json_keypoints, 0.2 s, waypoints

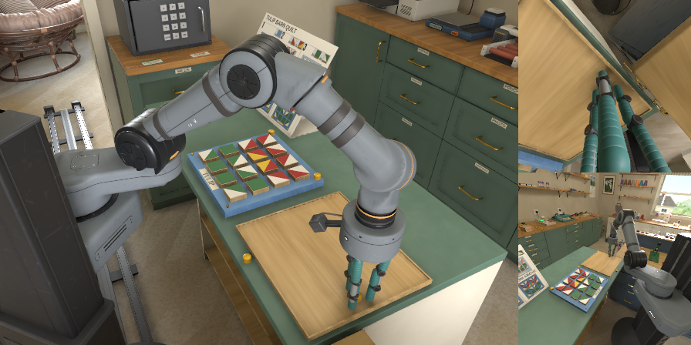R 126 -560 24, 0 0 -100, -69 -73 0, 31. Base. Camera -411 -568 671, 76 29 -58, 36 -93 0
{"arm": {"points": [125.3, -559.8, 144.0, 143.3, -541.5, 24.1, 108.3, -578.4, 24.0]}, "base": [0.0, 0.0, 0.000]}

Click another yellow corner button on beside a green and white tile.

{"arm": {"points": [125.3, -559.7, 144.9, 135.7, -549.4, 25.0, 115.8, -570.4, 24.9]}, "base": [0.1, 0.1, 0.000]}
